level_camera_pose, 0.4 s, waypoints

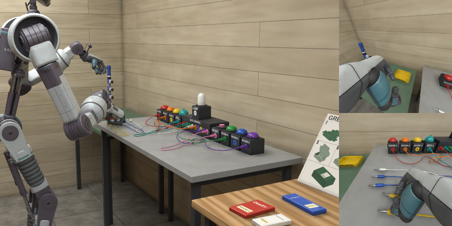R -353 552 2679, -21 87 44, 98 15 16, 0, tips 26 44 132, 27 72 134, 9 54 84. L -465 251 2965, 43 88 -18, -38 0 -92, 10, tips 24 -37 133, 26 -80 135, 9 -54 93. Base. Camera 553, 0 17 98, 100 1 0
R412638920479587544598515516000t500500500i500500500m500500500 L384563991543588482462500408010t500500500i500500500m500500500 B500500500

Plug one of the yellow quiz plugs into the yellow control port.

R416639921489588546599504517000t499503499i500497499m500501498 L384563991543588482462500407010t500501500i500499500m499499500
